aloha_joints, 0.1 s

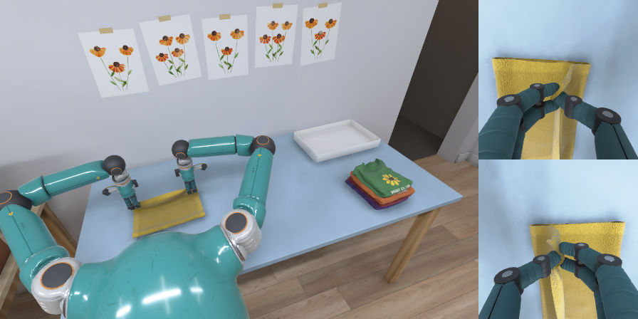R joints 126 66 -77 114 95 -87 -105, 504 -124 91, 17 0 -99, -99 -3 -17, 0, tips 0 -5 141, 12 8 144, -12 9 144. L joints 126 64 -77 114 -85 87 81, 495 110 92, 16 -1 -99, 99 4 16, 0, tips 0 3 140, 12 -6 144, -12 -5 143. Torso joints 320. Base. Camera -340 -129 843, 77 -20 -60, -30 -95 -6
[2.206, 1.123, -1.346, 1.998, -1.482, 1.523, 1.413, 0.00, 0.000, 0.003, 0.140, 0.012, -0.006, 0.144, -0.012, -0.005, 0.143, 2.195, 1.155, -1.349, 1.986, 1.651, -1.520, -1.840, 0.00, 0.000, -0.005, 0.141, 0.012, 0.008, 0.144, -0.012, 0.009, 0.144, 0.320, 0.000, 0.000, 0.000]

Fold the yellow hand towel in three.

[2.186, 1.148, -1.352, 2.111, -1.541, 1.493, 1.493, 0.00, 0.000, -0.017, 0.127, 0.012, 0.013, 0.134, -0.012, 0.013, 0.133, 2.173, 1.182, -1.352, 2.101, 1.587, -1.487, -1.760, 0.00, 0.000, 0.017, 0.128, 0.012, -0.011, 0.134, -0.012, -0.012, 0.133, 0.320, 0.000, 0.000, 0.000]
